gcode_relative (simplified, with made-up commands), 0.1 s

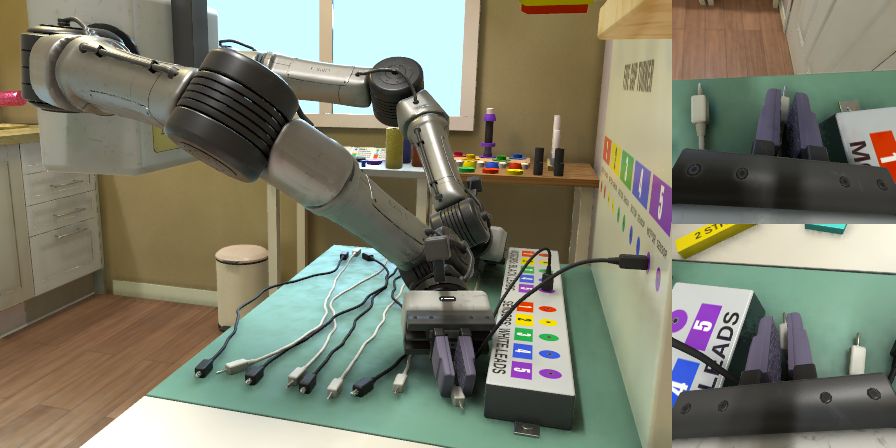R 587 -361 22, 25 -86 -45, -96 -28 0, 10. L 598 150 22, 24 86 -45, 96 -27 0, 10. Base. Camera 628 -980 323, -26 94 -22, 96 27 1

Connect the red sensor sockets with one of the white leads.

T1 G91 G1 X-0.4 Y0.1 Z2.5 A0.2 B0.0 C0.0 S0.0
T2 G91 G1 X0.7 Y-0.3 Z3.6 A0.0 B0.0 C-0.2 S0.3
